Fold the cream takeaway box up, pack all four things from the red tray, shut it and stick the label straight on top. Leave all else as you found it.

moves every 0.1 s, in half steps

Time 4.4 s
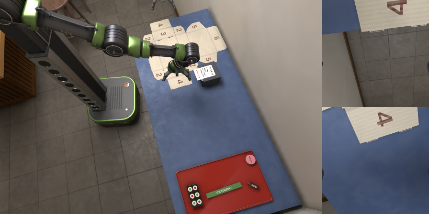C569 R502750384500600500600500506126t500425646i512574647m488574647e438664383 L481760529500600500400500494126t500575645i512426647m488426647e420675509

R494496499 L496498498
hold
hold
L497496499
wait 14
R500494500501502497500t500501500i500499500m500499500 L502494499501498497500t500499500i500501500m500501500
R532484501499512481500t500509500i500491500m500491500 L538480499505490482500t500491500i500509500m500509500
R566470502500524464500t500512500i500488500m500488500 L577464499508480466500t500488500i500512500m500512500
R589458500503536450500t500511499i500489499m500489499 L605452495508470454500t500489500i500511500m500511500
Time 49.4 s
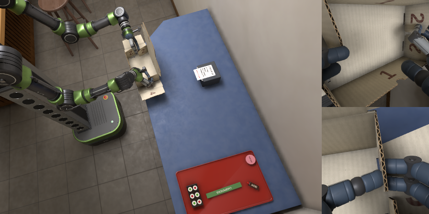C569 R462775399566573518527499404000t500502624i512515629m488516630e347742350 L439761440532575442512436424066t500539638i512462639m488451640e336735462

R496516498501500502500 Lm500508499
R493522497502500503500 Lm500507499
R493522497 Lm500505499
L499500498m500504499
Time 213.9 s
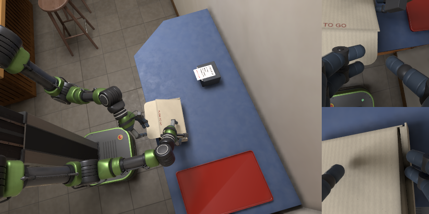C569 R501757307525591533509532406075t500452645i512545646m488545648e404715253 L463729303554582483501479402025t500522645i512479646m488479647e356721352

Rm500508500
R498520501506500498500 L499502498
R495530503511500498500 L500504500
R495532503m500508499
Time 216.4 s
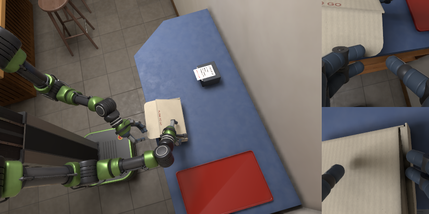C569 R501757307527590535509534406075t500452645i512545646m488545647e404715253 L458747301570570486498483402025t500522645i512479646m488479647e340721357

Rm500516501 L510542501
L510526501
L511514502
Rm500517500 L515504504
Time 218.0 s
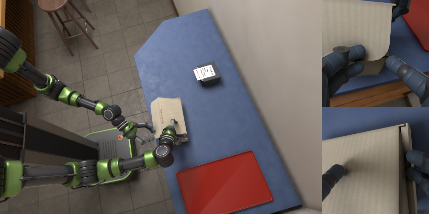C569 R501757307527590535510534406076t500452645i512545646m488546646e404715253 L468755303587548489494488401025t500522645i512480647m488479646e340721357

L538522506501500494500
L539516505502500492500
L539510505501500490500i500498500
L537506504501502487500i500497501
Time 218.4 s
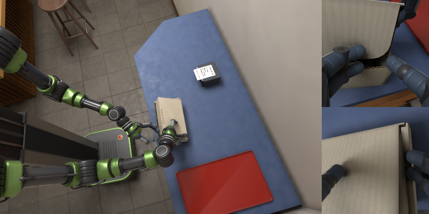C569 R501757307527590535510534406076t500452645i512545646m488546646e404715253 L474758303590543490494489401025t500522645i512480646m488479646e345722355

L531502503501502487500
Rt500501500m500517501 L521500503
hold
hold
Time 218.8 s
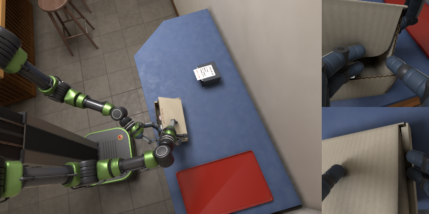C569 R501757307527590535509534406077t500452645i512545646m488547646e404715253 L477758304592539489493490401025t500522645i512480646m488479646e347722354

hold
R493534504498494501500 L503502501502500499500
R493534504493490500500 L499504498501500497500i500496501
R493536507488488501500 L496506498500500493500i500496502
R493538507486490500500t500501501m500516500 L493508497501500490500
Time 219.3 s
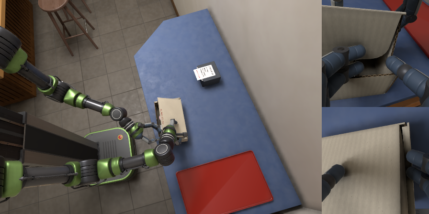C569 R501757307526591532512529405076t500453645i512545646m488546647e405715254 L476758304592537490493491401025t500522645i512480646m488479646e346722354

R493538507486490500500t500501501 L492510498502500489500
R493538507487492499500t500499501i500503500m500518499 L489508498502500489500
R495536503491494501500t500498501m500518499 L468496499
R494534502494496502500t500497501i500502500m500518499 L446482505i500496501
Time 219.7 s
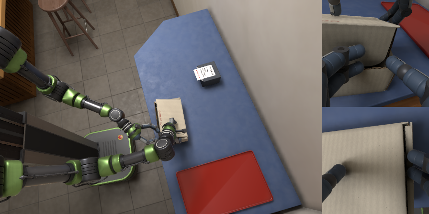C569 R500758308526593524516521403076t500454646i512547647m488548647e406714255 L473759303594532490493492401025t500522645i512479647m488479646e344722356

R494536502488494501500t500496500 L433460530
R495538503479494497500 L432444560i500500499
R495540503473496496500 L435432582i500502499
R495540503471498496500t500498500m500517499 L439434584i500503499
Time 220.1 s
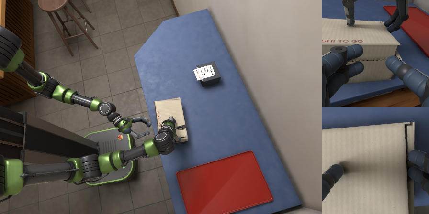C569 R500759310527595513518508402080t500451646i512548646m488549647e407713258 L461751312594531490492492401027t500522645i512477647m488479646e329720360

R497540499471502496500 L460454558
R499538498471504496500 L482478527
hold
Rm500494500
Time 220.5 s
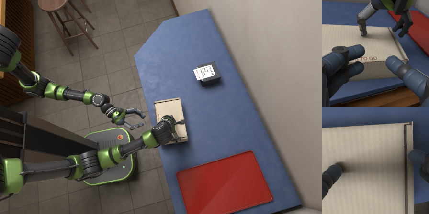C569 R500761310530595499517493402089t500449645i512548646m488563646e407713261 L455744320594531490492492401026t500522645i512479647m488479646e321717359

R500532493491502501500t500501501m500486501
Rt500502501m500486500
Rt500503501m500492500
Rt500504502
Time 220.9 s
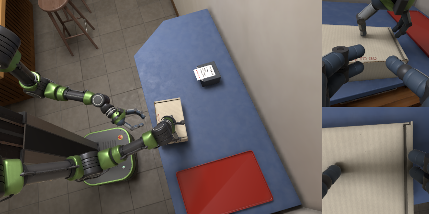C569 R500761310530595500517495402083t500448644i512548646m488549646e407713261 L455745319595531490492492401026t500522645i512479647m488479646e321717359

hold
Rt500504502
Rt500504502 L504502499
hold
Rt500505502
hold
Rt500505502
hold
